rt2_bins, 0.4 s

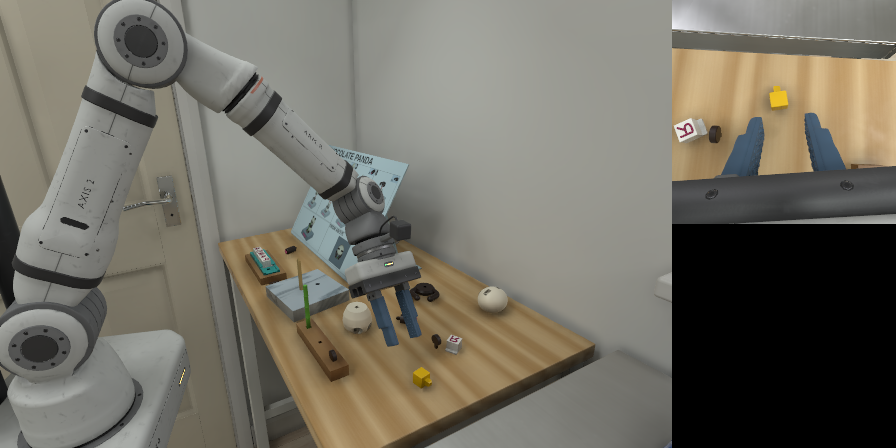R 558 -23 66, 18 -55 -82, -91 -42 8, 36. Camera 408 -517 430, 11 94 -33, 99 -13 -5

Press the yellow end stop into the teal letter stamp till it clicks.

0 124 132 125 88 96 149 172
